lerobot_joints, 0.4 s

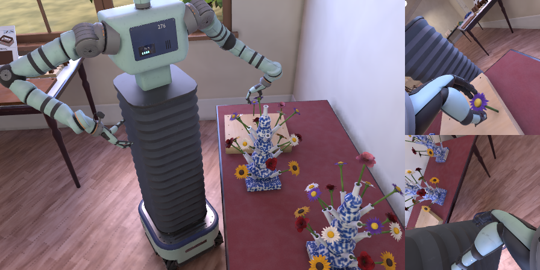R joints -28 75 -30 129 -95 39 -133, 121 -202 1001, -33 92 -22, 54 -1 -84, 81, tips 13 -10 103, 18 89 104, 3 90 105. L joints -28 42 17 70 112 -117 -115, 26 532 843, 0 1 -100, 38 93 1, 36, tips 13 -14 105, 20 -63 105, 5 -63 105. Torso joints 441. Base. Camera 1235 -427 1781, -71 37 -60, 50 87 -6
{"right_j1.pos": -28.1, "right_j2.pos": 74.8, "right_j3.pos": -29.8, "right_j4.pos": 129.4, "right_j5.pos": -95.2, "right_j6.pos": 38.6, "right_j7.pos": -133.4, "right_grip.pos": 100, "right_thumb_x.pos": 12.6, "right_thumb_y.pos": -10.4, "right_thumb_z.pos": 103.3, "right_index_x.pos": 17.8, "right_index_y.pos": 89.0, "right_index_z.pos": 104.3, "right_middle_x.pos": 3.4, "right_middle_y.pos": 89.6, "right_middle_z.pos": 105.3, "left_j1.pos": -28.4, "left_j2.pos": 42.4, "left_j3.pos": 16.7, "left_j4.pos": 69.7, "left_j5.pos": 111.6, "left_j6.pos": -117.4, "left_j7.pos": -114.6, "left_grip.pos": 45, "left_thumb_x.pos": 12.8, "left_thumb_y.pos": -14.2, "left_thumb_z.pos": 104.5, "left_index_x.pos": 20.2, "left_index_y.pos": -63.1, "left_index_z.pos": 105.1, "left_middle_x.pos": 5.4, "left_middle_y.pos": -62.7, "left_middle_z.pos": 105.1, "t1.pos": 441.0, "forward.pos": 0.0, "left.pos": 0.0, "turn_left.pos": 0.0}

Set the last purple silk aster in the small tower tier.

{"right_j1.pos": -28.0, "right_j2.pos": 74.8, "right_j3.pos": -29.8, "right_j4.pos": 129.4, "right_j5.pos": -95.2, "right_j6.pos": 38.6, "right_j7.pos": -133.4, "right_grip.pos": 100, "right_thumb_x.pos": 12.6, "right_thumb_y.pos": -10.3, "right_thumb_z.pos": 103.3, "right_index_x.pos": 17.8, "right_index_y.pos": 89.0, "right_index_z.pos": 104.3, "right_middle_x.pos": 3.4, "right_middle_y.pos": 89.6, "right_middle_z.pos": 105.3, "left_j1.pos": -32.1, "left_j2.pos": 44.9, "left_j3.pos": 17.2, "left_j4.pos": 75.8, "left_j5.pos": 116.4, "left_j6.pos": -118.8, "left_j7.pos": -110.2, "left_grip.pos": 26, "left_thumb_x.pos": 13.9, "left_thumb_y.pos": -25.1, "left_thumb_z.pos": 102.5, "left_index_x.pos": 19.2, "left_index_y.pos": -57.0, "left_index_z.pos": 104.2, "left_middle_x.pos": 5.4, "left_middle_y.pos": -56.7, "left_middle_z.pos": 104.1, "t1.pos": 441.0, "forward.pos": 0.1, "left.pos": 0.1, "turn_left.pos": 0.0}
